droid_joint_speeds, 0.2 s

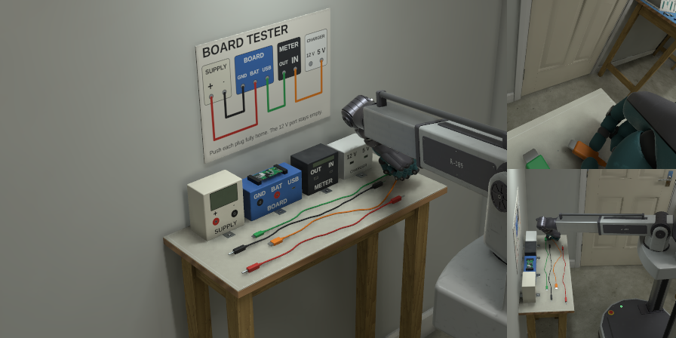R joints 22 79 244 -30 -96 142, 641 -354 11, 15 -17 -97, -92 -37 -8, 0, tips 18 36 104, 19 59 104, 7 33 76, -8 29 68, -17 30 61. Torso joints 699. Base. Camera -550 1185 1041, 67 -58 -46, -67 -74 -4

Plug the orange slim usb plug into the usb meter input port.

[-0.11, -0.02, -0.085, -0.16, 0.40, -0.41, 1.00, 0.000, 0.000, 0.000, 0.000, 0.000, 0.000, 0.000, 0.000, 0.000, 0.000, 0.000, 0.000, 0.000, 0.000, 0.000, 0.000, 0.000, 0.000, 0.00]
